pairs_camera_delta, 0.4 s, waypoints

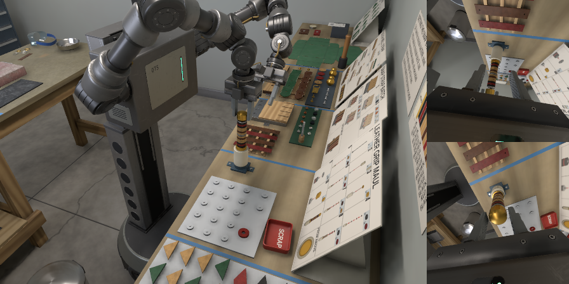R 95 -92 1056, 2 80 60, 85 30 -43, 43. L 183 -155 1179, -33 94 3, 84 31 -45, 50. Base. Camera 787, -3 -80 -60

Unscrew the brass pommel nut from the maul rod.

R: position x=+0 y=-1 z=+0 rotation rx=+1.4 ry=+42.0 rz=+31.3 | L: position x=+0 y=+0 z=+0 | base forward=+0 left=+0 turn_left=+0.0
